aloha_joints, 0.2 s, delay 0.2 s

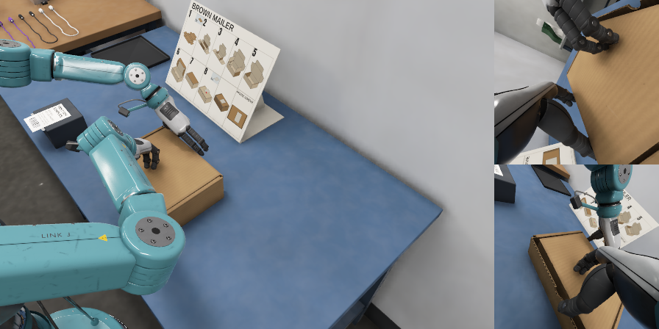R joints 65 23 -84 106 35 -72 61, 443 -8 902, -10 0 -100, 91 41 -9, 67, tips 14 6 124, 21 86 126, 4 90 125. L joints 72 10 -84 42 112 -40 -86, 622 28 873, 34 -8 -94, -1 100 -8, 95, tips 16 9 124, 21 -102 125, 4 -102 125. Torso joints 357. Base. Camera 219 -633 1597, 47 49 -73, 73 -68 0
[1.248, 0.183, -1.472, 0.730, 1.958, -0.700, -1.494, 0.99, 0.016, 0.009, 0.124, 0.021, -0.102, 0.125, 0.004, -0.102, 0.125, 1.128, 0.409, -1.464, 1.842, 0.616, -1.262, 1.061, 0.70, 0.014, 0.006, 0.124, 0.021, 0.086, 0.126, 0.004, 0.090, 0.125, 0.357, 0.000, 0.000, 0.000]

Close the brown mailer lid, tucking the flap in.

[1.248, 0.185, -1.472, 0.733, 1.958, -0.697, -1.492, 1.00, 0.016, 0.009, 0.123, 0.021, -0.102, 0.125, 0.004, -0.102, 0.125, 1.101, 0.404, -1.488, 1.874, 0.527, -1.270, 1.098, 0.71, 0.015, 0.005, 0.124, 0.021, 0.088, 0.126, 0.004, 0.088, 0.125, 0.357, 0.000, 0.000, 0.000]
